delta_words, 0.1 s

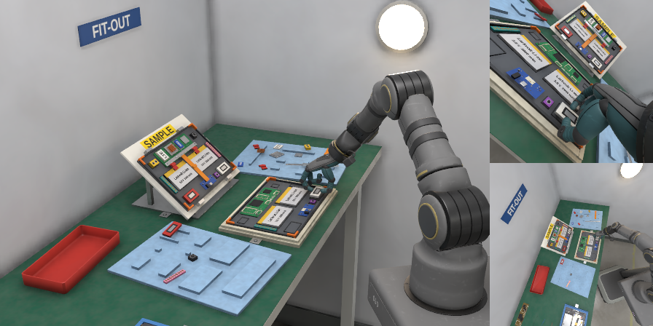R 167 740 1449, -3 100 -6, -91 0 40, 11, tips 15 23 91, 15 54 92, 6 37 53. Base. Camera 764, -1 41 91, 100 3 0

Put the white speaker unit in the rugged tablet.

R down 6 near 1 tipaway 0 close 11t500505498i501494497m500500501 B500500500
